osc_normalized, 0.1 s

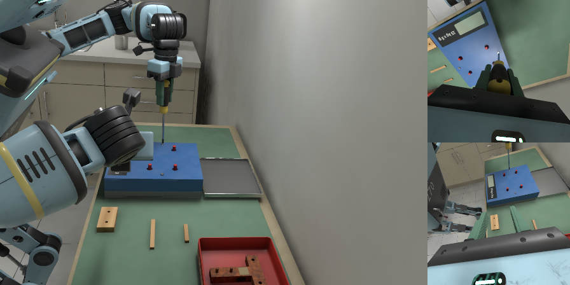R 414 -264 1039, 1 82 -57, 100 0 2, 48. L 499 94 1031, 0 0 -100, 58 81 0, 33. Base. Camera 468 -926 1393, 17 88 -43, 99 -14 9

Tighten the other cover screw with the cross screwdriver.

[0.000, 0.000, 0.000, 0.000, 0.000, 0.000, 0.12, 0.002, 0.002, 0.001, -0.001, 0.000, 0.339, 1.00, 0.000, 0.000, 0.000]
